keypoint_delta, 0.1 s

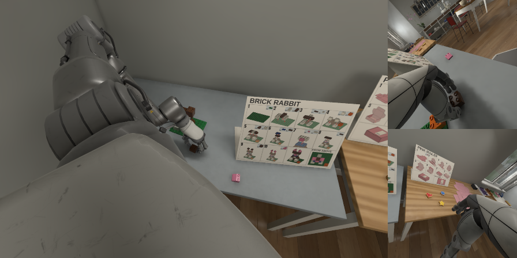R 657 413 -78, 0 100 0, 83 0 56, 104, tips 9 -10 133, 25 112 135, 7 113 135, -11 113 131. L -1 742 413, 0 100 0, -89 0 46, 42, tips 14 -21 134, 26 -80 135, 7 -80 135, -11 -43 71. Base. Head 55 55. Camera 768, 0 82 57, 100 0 0

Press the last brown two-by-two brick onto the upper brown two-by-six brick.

R500500500500500500500500500 L500502500499500500499500500t500501500i500500500m500499500r500499499 B500500500
